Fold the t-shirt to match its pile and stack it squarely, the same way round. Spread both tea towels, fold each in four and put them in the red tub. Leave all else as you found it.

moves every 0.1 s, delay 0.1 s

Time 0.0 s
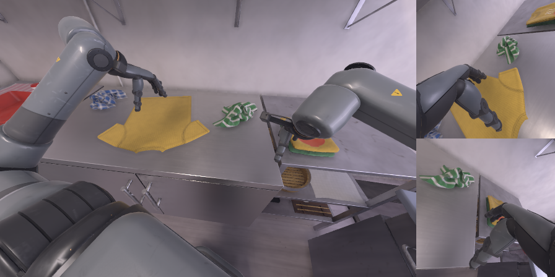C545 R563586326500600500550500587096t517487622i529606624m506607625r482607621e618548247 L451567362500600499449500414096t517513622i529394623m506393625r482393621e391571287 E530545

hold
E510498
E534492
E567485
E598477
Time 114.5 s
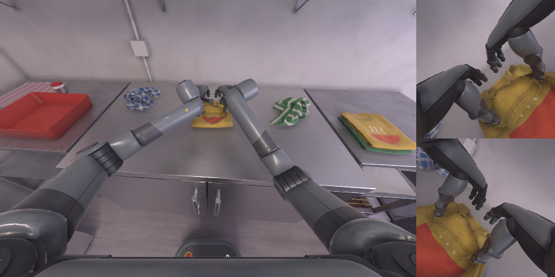C549 R520605406488594532468466588084t516496624i528597625m506597625r483597621e566602292 L499605406508594533476534409084t516504624i528403625m506403625r483403621e428584301 E500549

R500493511502500500500 L500493510
R500495511503500501500 L499495511502500499500
R500497512503500501500 L499497512503500500500
R500500512 L499500512503500500500
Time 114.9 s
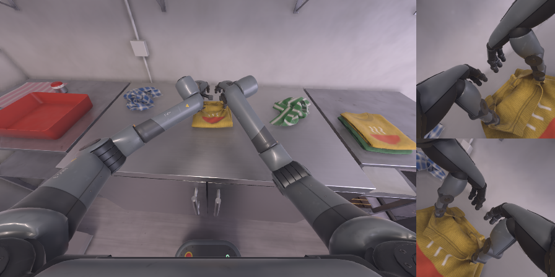C549 R520603410488593535468463587084t516496624i528597625m506597625r483597621e565599295 L499603410510593535477537410084t516504624i528403625m506403625r483403621e430582303 E500549

R499500512502500501500 L500500511502500499500
R499500512503500501500 L500500512502500499500
R499501512503500501500 L500500512503500500500
R499501512 L499501512503500500500
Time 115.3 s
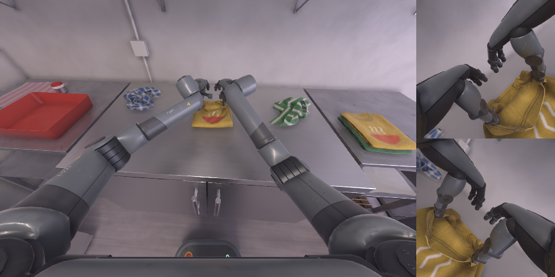C549 R520603416487592538469460586084t516496624i528597625m506597625r483597621e563596297 L499603416510592539477540411084t516504624i528403625m506403625r483403621e433581304 E500549

R500501512502500501500 L500501512502500499500
R500501512503500501500 L499501513502500499500
R499502513 L499502513
R499504513502500500500 L500504512502500500500
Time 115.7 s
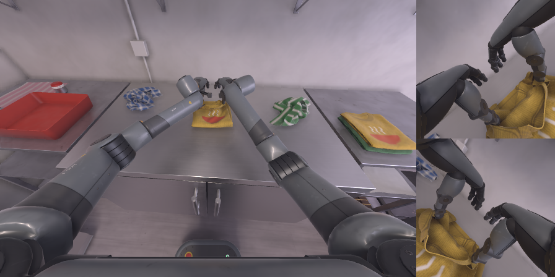C549 R519603421485590541469457585084t516496624i528597625m506597625r483597621e561593299 L499603421511590542477543413084t516504624i528403625m506403625r483403621e437580305 E500549

R499505513502500500500e499490506 L500505512503500499500
R500506512502500501500e501490506 L500505512
R501504512502500501500e499489506 L499505512502500500500
R500504512502500501500t501500500e496489506 L500504512502500500500
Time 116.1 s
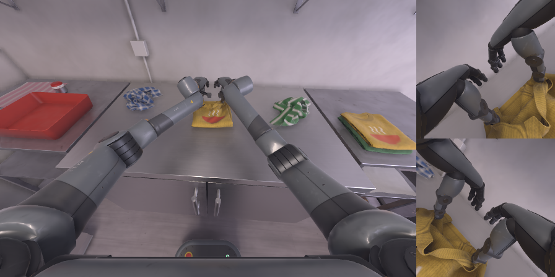C549 R519606428484589543470454584084t516497624i528597625m506597625r483597621e560589302 L499605428512589544478546414084t516504624i528403625m506403625r483403621e442579307 E500549

R500503512502500501500 L499502512502500499500
R499501512502500501500 L500500512502500499500
R500499511502500500500 L499498511502500500500
R501497509502500500500 L499497509502500500500
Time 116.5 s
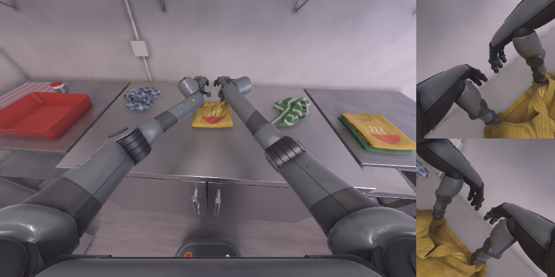C549 R518606433483588545470452582084t517497624i528597625m506597625r483597621e557583305 L499606433513587547478548415084t517504624i528403625m506403625r483403621e449576308 E500549

R501494506502500501500 L499494506503500499500
R501486504503500501500 L499486504
R502480502 L498480502502500499500
R502485501 L499485501
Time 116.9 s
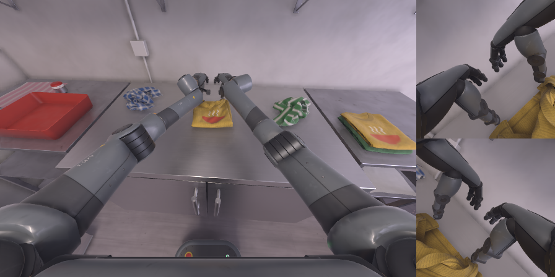C549 R519602436482586548470448580084t517497624i528597625m506597625r483597621e556580307 L498602436513586550478551417084t516504624i528403625m506403625r483403621e452574309 E500549

R500494500501500500500 L499495500501499500500
hold
R500501500 L500501500
hold
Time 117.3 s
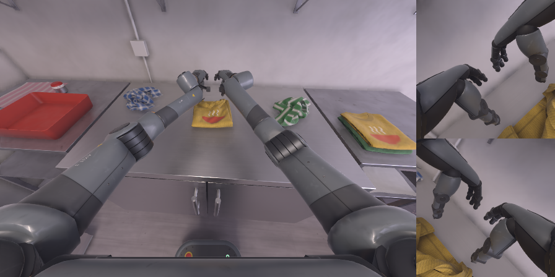C549 R519599436483585549470448580084t517497624i528597625m506597625r483597621e556579307 L498599436513585551479552417084t516504624i528403625m506403625r483403621e451573309 E500549

R501498497 L499498497
R501496496 L499496496
R502495495 L498496495
R502495494 L498496494
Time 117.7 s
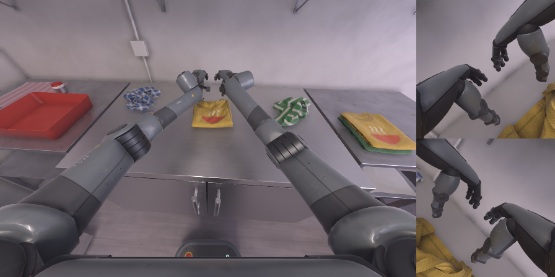C549 R520599435483585549470448580084t517497624i528597625m506597625r483597621e557580307 L498598435513585551479553418084t516504624i528403625m506403625r483403621e449574309 E500549

R502495492 L498496493
R502496491 L498494492
R502495490 L498495490
R502497488t500501500 L498497489t500499500i500501500m500501500r500501500
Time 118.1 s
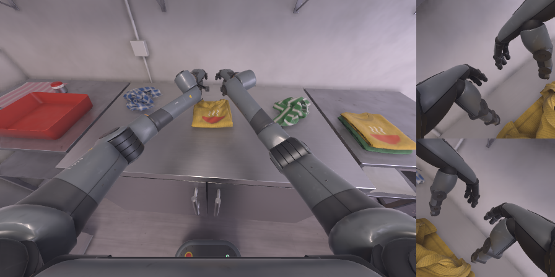C549 R521597432483585549470448580084t517497624i528597625m506597625r483597621e561584305 L497596432513585551479553418084t516504624i528403625m506403625r483403621e444576308 E500549

R502498486499501500500i500499500m500499500 L499498487499501500500t500496501e482503496
R503499484t500502500i500498500m500498500r500498500 L499499484t500498500m500502500r500502500
R503499481498500500500t500504501 L499500480498501501500t500497500i500501500m500501500
R504500476498500500500t499502500i500498500m500498500r500499500 L499501476t500491501i500505501m500503500r500503500
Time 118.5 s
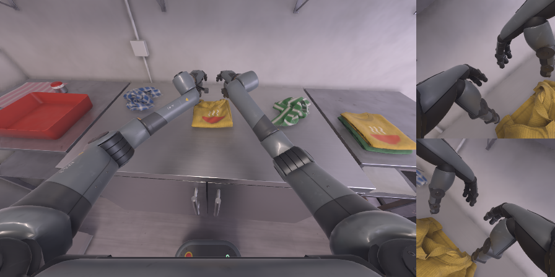C549 R522596425483586549471449581081t517498624i528595625m506596625r483596621e565590301 L496596425513586550478552417080t517501624i528404625m506405625r483404621e436578306 E500549

R503500472498501499500t500504500i500498500r500498500 L499500472498501500500t500499500i500502500
R503501469498501499500t500510501i500494501m500497500r500496500 L498501469498501500500t500494501i500503501r500503500
R503501466498501499500t500501500i500497500m500497500 L498501466498501501500t500503499i500498499m500502500
R504502464497501500500t500505500i500496500m500497500r500496500 L498501464497501501500t500500499i500501499m500503500r500503500
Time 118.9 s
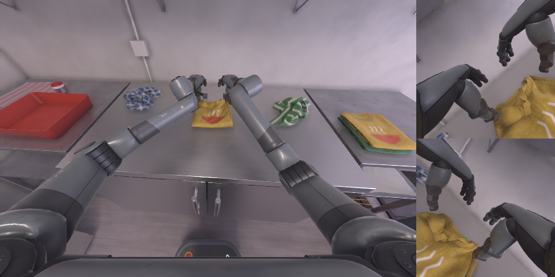C549 R523596412485587547472451582071t517505624i528591625m506594625r483593621e570598295 L495596412513587548477549416072t517496625i528408626m506407625r483407621e427583301 E500549

R504502463497500500500t500497499i500501499r500499500 L499501463e478506487
R503502463498500499500t500501500i500499500m500498500r500497500 L499502463498501500500t500498500i500504500m500504500r500503500
R502502465498500499500t500511500i499493500m500494500 L499503464497501501500t500496500m500502499
R502502466497501499500t500502500i500496500m500495500r500496500 L498503466497501501500t501488500i500507500m500504499r500503500
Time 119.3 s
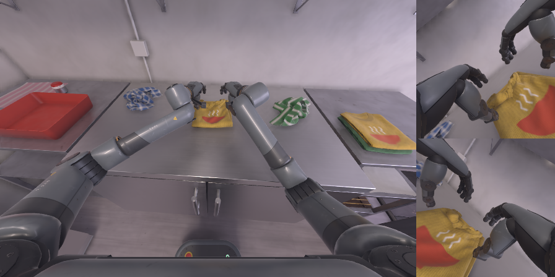C549 R525597396486589544472453584069t517505624i527590625m506591625r484590621e575606285 L494597396513588545475547415070t517496624i528410625m506411625r484410621e417587295 E500549

R502503469497501499500t500504500i500497500m500498500 L499503469497501501500t500497500i500503500m500502500
R501503472t500497499m500498500r500499500 L499503472t500495500i500504500m500503500r500503500
R501503477498500499500t500501500i500498500m500499500r500498500 L499503477498501500500t500502500i500501500
R501504481497501499500t500505500i500496500m500498500r500498500 L499503481497501500500t500501500i500502500m500502500r500503500
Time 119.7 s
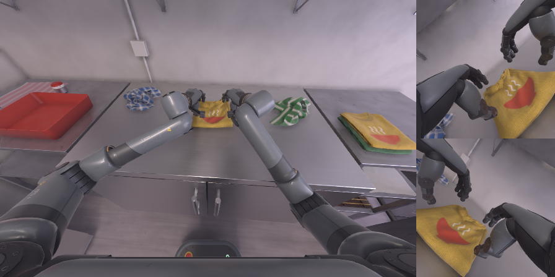C549 R526598383487590542473456586060t517510624i527585625m506586625r484587621e578612277 L493598383513590542474544414059t517490624i527415625m506414624r484413621e411590289 E500549

R500504486t500501500i500499500m500499500 L499504486t500498500
R500505491498500500500t500499500m500498500 L500505491498501501500t500501500i500499500m500500501
R500507494m500499500 L500507494t500497500i500502500m500501500
R500510495 L500509495t500501500i500501500
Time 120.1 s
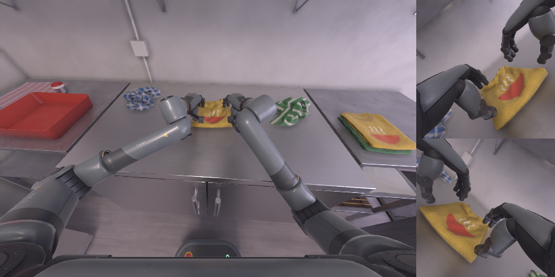C549 R527600378488591539473459587057t517511624i527583625m506585625r484585621e579614273 L493600377513591539473541413058t517490624i527416625m506415624r484416621e409591286 E500549

R499512496 L500512496i500501500e498504495
R499513496 L500514496e498504495
R500515497 L499515497e499505495
R500514498 L500514498e500505495
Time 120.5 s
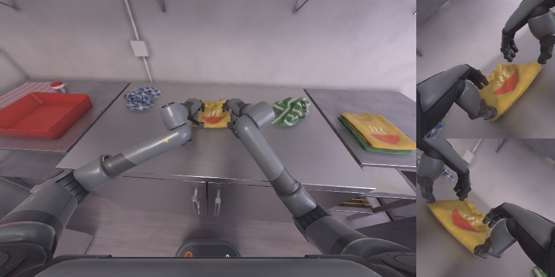C549 R526605376488591539473459587058t517510624i527584625m506584625r484585621e579616270 L493605375512591539472541413057t517490624i527417625m506416624r484416621e408593284 E500549

R500512499 L500513499
R500510500 L500511499
R500506500
L500502500
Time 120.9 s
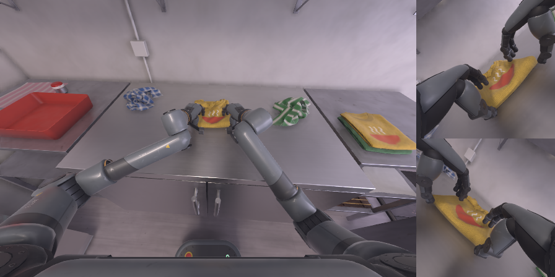C549 R526611375488591539473459587058t517510624i527584625m506584625r484585621e579617267 L493611375512591539473541413057t517490624i527417625m506416624r484416621e408595282 E500549

hold
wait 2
R500500500 L500500500
R500501500e502496498 Le500497499
Re501492496 Le501494497
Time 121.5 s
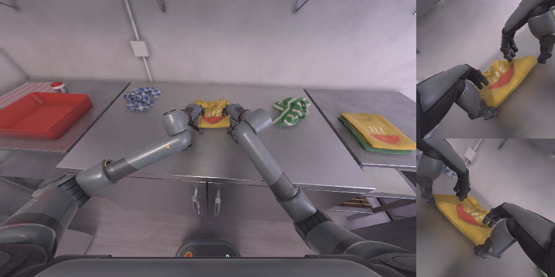C549 R526611375488591539473459587058t517510624i527584625m506584625r484585621e579618266 L493611375512591539473541413057t517490624i527417625m506416624r484416621e408596282 E500549

Re500490494 L500501500e501492496
Re499488493 Le502491495
Re499486493 L500500499e502490495
Re499485492 L500501499e502488494
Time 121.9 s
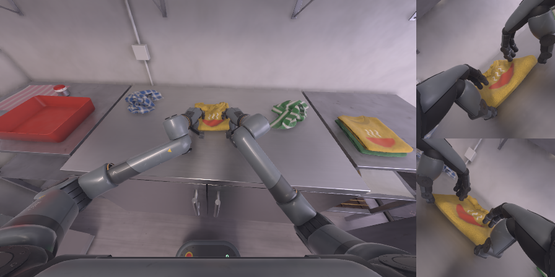C549 R526617375488591539473459587058t517510624i527584625m506584625r484585621e579619264 L493617375512591539473541413057t517490624i527417625m506416624r484416621e408598281 E500549

R500501499e499484492 Le503488494
Re498483492 Le503488494
Re498483492 Le503487494
Re498483493 Le503487494
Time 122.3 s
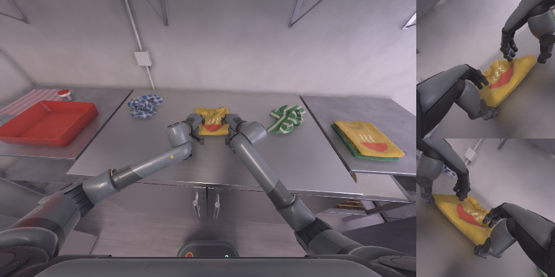C549 R526626375488591539473459587058t517510624i527584625m506584625r484585621e579621261 L493626375512591539473541413057t517490624i527417625m506416624r484416621e410602278 E500549

R500500500e498484494 L500500499e503488495
Re498487495 Le503490495
Re498489496 Le503492496
R500499500e498491497 L500499500e502493497
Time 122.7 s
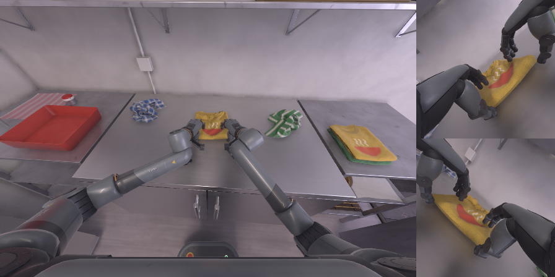C549 R526633375488591539473459587058t517510624i527584625m506584625r484585621e578621258 L493633375512591539473541413057t517490624i527417625m506416624r484416621e411603276 E500549

Re499494498 Le501495498
hold
hold
hold
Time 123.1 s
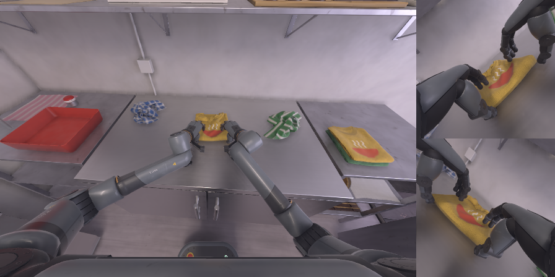C549 R526636375488591539473459587058t517510624i527584625m506584625r484585621e577621257 L493636375512591539473541413057t517490624i527417625m506416624r484416621e412604275 E500549

hold
R500502500498500499500 L500502501498500501500
R500505501496500499500 L500505501496500502500
R500507503495500498500 L500508502495500502500
R500508503494500498500 L501508503495500502500
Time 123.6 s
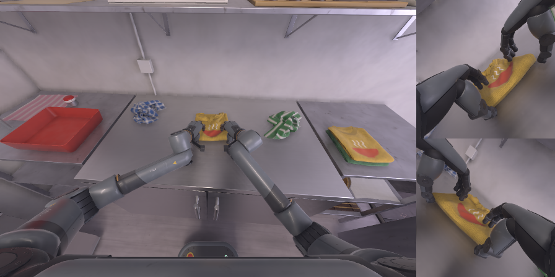C549 R526637376489593536473462588058t517510624i527584625m506584625r484585621e577621258 L493637375511593536472538412057t517490624i527417625m506416624r484416621e412604277 E500549

R500509502494500498500 L501508503495500501500
R500506502496500499500t500502500i500497500m500497500r500498500 L500506502496500501500t500498500i500503500m500503501r500503500
R500505502499500500500t500504500i500495500m500495500r500495500 L499507501t500496500i500505500m500505500r500505500
R500505503502500500500m500495500 L500507502501500500500t500496500m500505500r500505500
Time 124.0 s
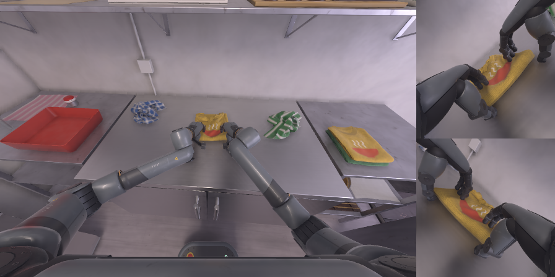C549 R526640377491595529472469591057t517510624i527583625m506584625r484585621e577620263 L493639376509595530471531409056t517490624i527417625m506417624r484416621e413602280 E500549

R500505503503500501500t500504500i500495500m500495500r500495500 L500507504503500499500t500496500i500505500m500505500r500505500
R500505504504500501500t500504500i500495500m500495500r500495500 L499507504504500499500t500496500i500505500m500505500r500505500
R500505504504500501500t500504500i500495500m500495500r500495500 L499507504504500499500t500496500i500505500m500505500r500505500
R500506504504500501500t500504500i499495500m500495500r500495500 L499508504504500499500t500496500i499505500m500505500r500505500
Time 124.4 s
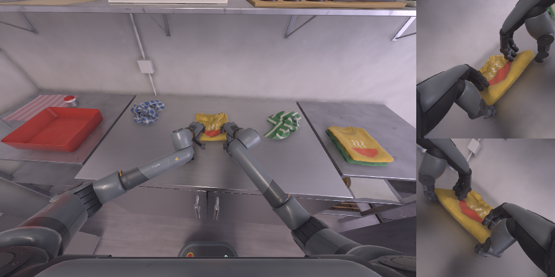C548 R526640378490594532472467590048t517514624i526578625m506578625r485579621e577620262 L493640377510594532471533410047t517486624i526422625m506422625r485422621e414603280 E500549

R500506504504500501500t500504500i499495500m500495500r501494500 L499508504504500499500t500496500i499506500m500505500r500505500
R500506504503500502500t500504500i499494500m500495500r501494500 L499508504504500499500t500496500i499505500m500505500r500505500
R500506504503500502500t500504500i499494500m500495500r501494500 L499508504504499498500t500497500i499506500m500505500r500505500
R500506504504500501500t500503500i499494500m500495500r501494500 L499508504504500498500t500497501i499506500m500505500r500505500
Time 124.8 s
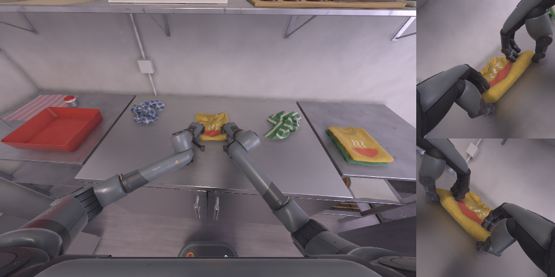C548 R526640379488592537473461588034t517520623i526571625m506571625r485572621e576621261 L493640378512592537472539412033t517479623i526430625m506429625r485429621e414605278 E500549

R501506504504501501500t500503500i499494500m500495500r501494500 L499507504504500499500t500498501i499506500m500505500r500505500
R501505504504501501500t500503501i499494500m500495500r501494500 L499507504504500499500t500499501i499506500m500505500r500505500
R500505504504500501500i499494500m500494500r501494499 L499507504504500499500t500498501i499506500m500505500r500505500
R500505504504500501500t499502501i499494500m500494500r501494499 L499508504504500499500t500498501i499506500m500505500r500505500
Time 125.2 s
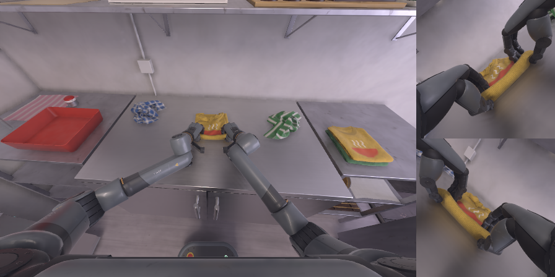C548 R526641380487590542474456586022t517527623i525563625m506565625r486564621e575622259 L493640379514590542473544415020t517472623i525437625m506435625r486434621e415607275 E500549

R501506504503500501500t500504500i499493499m500494499r501494500 L499507504504500499500t500498501i499507500m500505500r500505500
R501506504503500501500t499504500i499493499m500494499 L499507504503500499500t499498501i499507500m500505500r500505500
R501506504504500501500t500504500i499493500m500494500r500495500 L500507504503499499500t499497500i499508499m500506499r500505500
R500505503504500501500t499504500m500495500r501494500 L499507503503499499500t499497500i499509498m500506499r500505500
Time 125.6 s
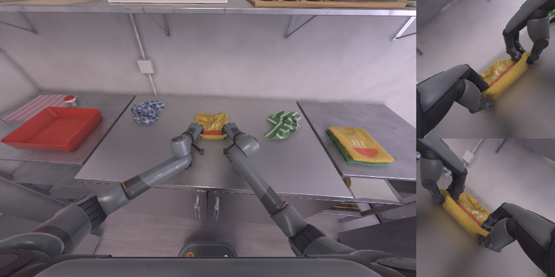C548 R526641381486587547474451583010t517532623i524557625m506559625r487557621e574622257 L493640380515587547474550417009t518467623i524443626m506441625r486440621e416609273 E500549

Rt499499500i499492498m500494499r501494500 L499507503502500500500t499502500i499507498m500506499r500505500
Ri499492498m500493499r500494500 Li500505498m500506499r500506500
Ri500495499m500493499r500495499 Lm500506499r501506500
Rm500493499 Lm500507499r501506500
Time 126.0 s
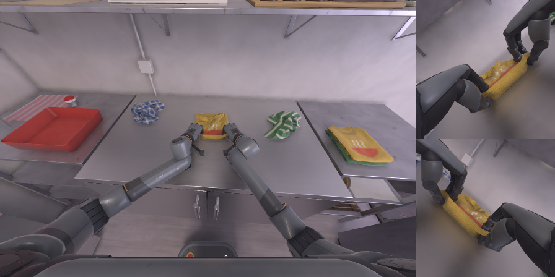C548 R526641381485585550475447581006t517532624i524554626m506555626r487551622e572623256 L493640381516585550474553419006t517467623i524445626m506445625r487446621e418611272 E500549

R501506502t500507499i499493498m500496498 Lm500507499
Rt502521494i499486495m500493496r500499500 Lt500495499i499507498m500503498r500503499
Rt503533487i498479491m500489494 Lt501482494i499514495m500507496
Rt504536484i498477489m500487493 Lt503470488i498521491m500510494
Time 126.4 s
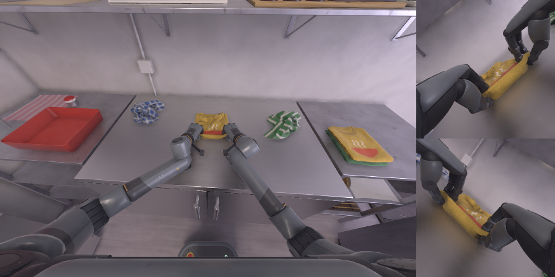C548 R526641381485585550475447581004t517532624i524552625m506553626r487548621e572623256 L493640381516585550474553419005t518467623i524445626m506447626r487451621e418611272 E500549

Lt504467485i498523489m500512493
Ri498477489m500486493 Lt504467485
Rt504536483 Li498524489m500513494
Ri498476488 Lt504467485
Li498525489
Lt504466484m500514493
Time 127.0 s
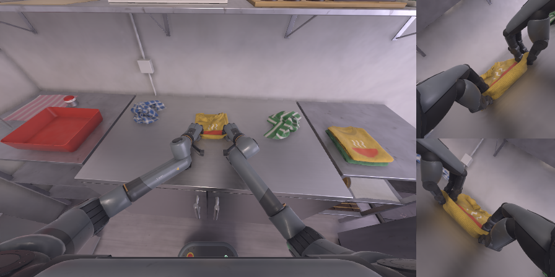C548 R526641381485585550475447581003t517533624i524552625m506554626r487548621e572623256 L493641381516585550474553419003t518465623i524445626m506447626r487451621e418611272 E500549

Li498526488
R501504501m500485492
R501502502 L499504501m500515493
R501498503 L499500502
R501494503 L499496502
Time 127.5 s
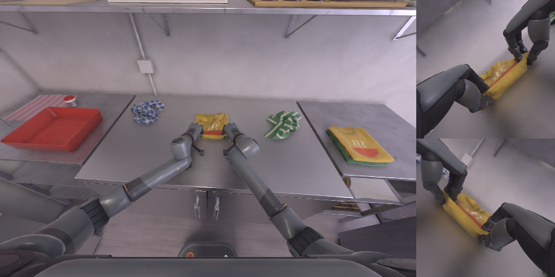C549 R526641381485585550475448581003t517533624i524552625m506554626r487548621e572623256 L493640381516585550474553419002t518466623i524446626m506447626r487451621e418611271 E500549

R501491502 L499492502t504465483e495494504
R500488501 L499489501e494493505
R500486500 L499486501e495493505
R500485500499500500500 L500484501e495492506
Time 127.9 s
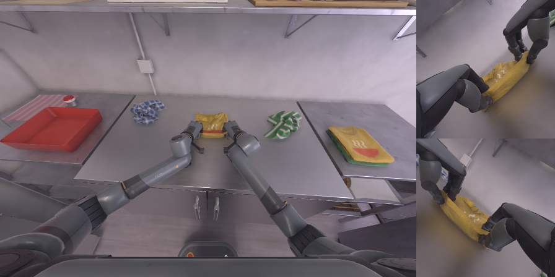C549 R526637381485585550475448582003t517533624i524552625m506553626r487548621e573622257 L493637381516585550474552419002t518466623i524446626m506448626r487452621e416609273 E500549

R500482501498500500500 L500481501498500500500
R501478502495500498500 L499478502495499501500
R500475502492500497500 L500474502492499503500
R500472501490500497500 L500472502490500503500t504464483
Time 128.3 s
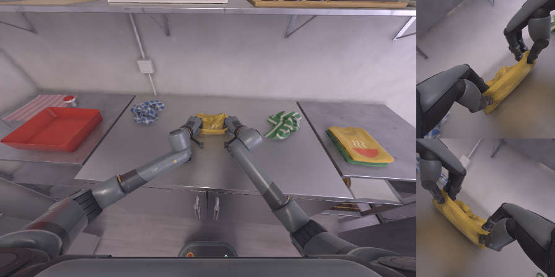C549 R526630382486587547474451584003t517533624i524552625m506553626r487548621e576621261 L493629382515587547474549417002t518466623i524447626m506448626r487452621e413604277 E500549

R500469500490500497500 L500469502490500503500
R500467500490500497500 L499466502490500503500
R500466501489500497500 L499464501489499504500
R500464501489500496500 L500464501489499504500
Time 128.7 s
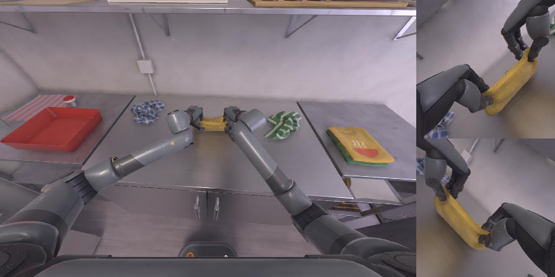C549 R526617381490594533473465590003t517533624i524552625m506553626r487548621e578615271 L493617382511594533472535411002t518466623i524447626m506448626r487452621e411594286 E500549

R500466501489500496500 L500466501489500503500i498525488e503472521
R501468500491500497500 L500467500491500502500
R501469499492500498500 L500468499493500502500
R500471496 L500471496495500502500
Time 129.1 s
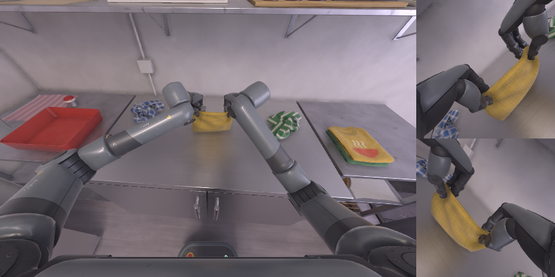C549 R526602381494598518471481594003t517533624i524552625m506553626r487548621e576606284 L493602381506598518471519406002t518466624i524447626m506448626r487452621e412583295 E500549

R500472493 L500471493498500501500
R500474489 L500474489
R500475487500500499500 L500475487
R500476485 L499477486
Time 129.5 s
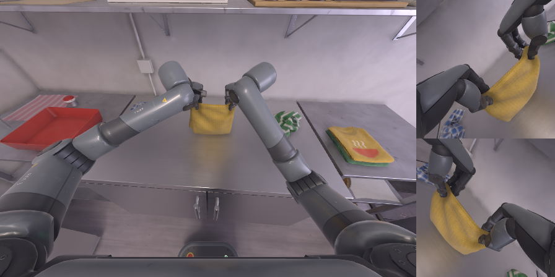C549 R526590378495599514471485595003t517533624i524551625m506553626r487548621e575602290 L493590378504599514470515406002t517467624i524447626m506449626r487452621e413577298 E500549

R500478485 L499478485
R500480485 L500480484
R500482484e503495504 L500481485
R500483484 L500483485e495492500
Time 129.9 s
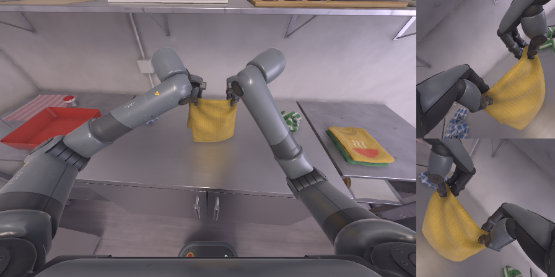C549 R526582373496599515471485595003t517533624i524552625m506553626r487548621e575600292 L492582372504599515470515406002t517467624i524447626m506449626r487452621e411574298 E500549

R500485486 L500485486
R500486487 L500486487
R499489489 L500489489
R500494494 L500494494
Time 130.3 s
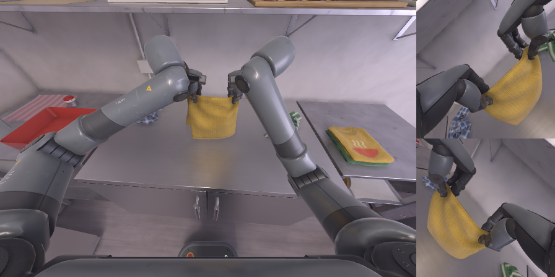C549 R526574365496599515471485595003t517533624i524551625m506553626r487548621e576598293 L492574365504599515470515406002t517467624i524447626m506449626r487452621e410571298 E500549

R500498498 L500498498
hold
hold
hold
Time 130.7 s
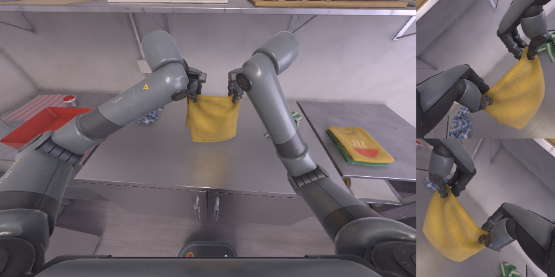C549 R526572364496599515471485595003t517533624i524551625m506553626r487548621e575598294 L492572363504599515470515406002t517467624i524447626m506449626r487452621e409571298 E500549

hold
hold
hold
hold
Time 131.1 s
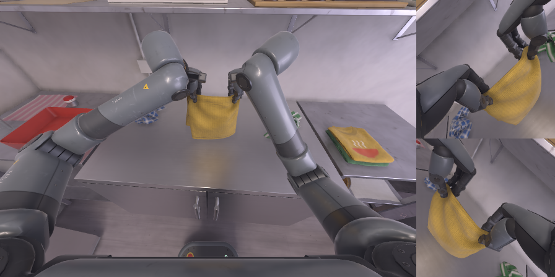C549 R526572364496599514471485595003t517533624i524551625m506553626r487548621e575598294 L492572363504599515470515406002t517467624i524447626m506449626r487452621e410571298 E500549

hold
hold
hold
hold
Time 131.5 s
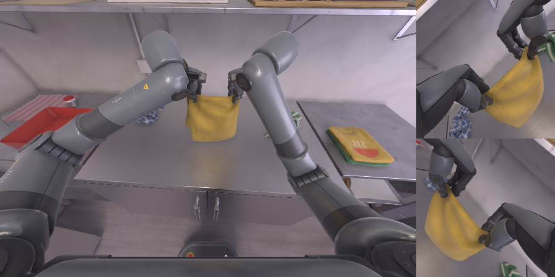C549 R526572364496599514471485595003t517533624i524551625m506553626r487548621e575598294 L492572363504599514470515406002t517467624i524447626m506449626r487452621e410571298 E500549

hold
hold
hold
hold
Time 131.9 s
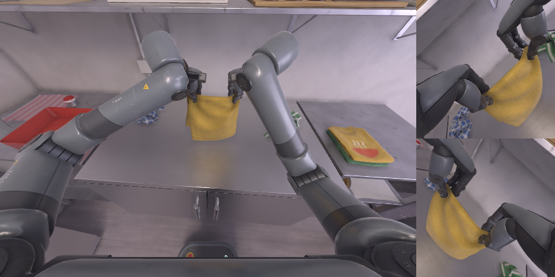C549 R526572364496599514471485595003t517533624i524551625m506553626r487548621e575598294 L492572363504599514470515406002t517467624i524447626m506449626r487452621e410571298 E500549

hold
hold
hold
hold
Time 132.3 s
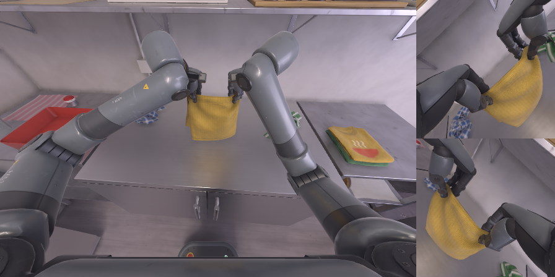C549 R526572364496599514471485595003t517533624i524551625m506553626r487548621e575598294 L492572363504599514470515406002t517467624i524447626m506449626r487452621e410571298 E500549

hold
hold
B500500504
B500500510
